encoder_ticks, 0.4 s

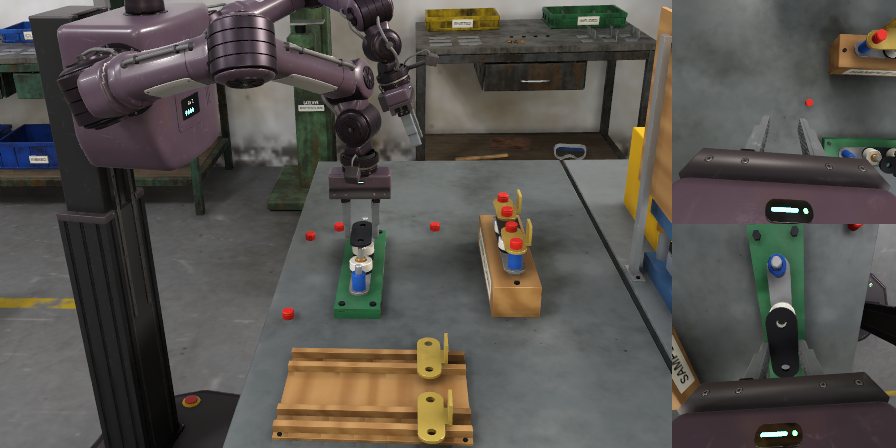R joints 108 15 -116 98 -67 14 72, 461 -33 91, 0 0 -100, -98 -18 0, 39. L joints 120 57 -115 114 -74 -3 -28, 514 260 183, 34 4 -94, 11 -99 0, 41. Torso joints 714. Base. Camera 769 -1267 684, -25 87 -41, 96 26 -4
3279,2215,727,3158,1289,2210,2865,39,3413,2694,739,3347,1203,2014,1731,41,714,0,0,2048

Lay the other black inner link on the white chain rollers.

3273,2213,725,3155,1292,2205,2864,30,3413,2694,740,3347,1203,2015,1732,41,714,0,0,2048
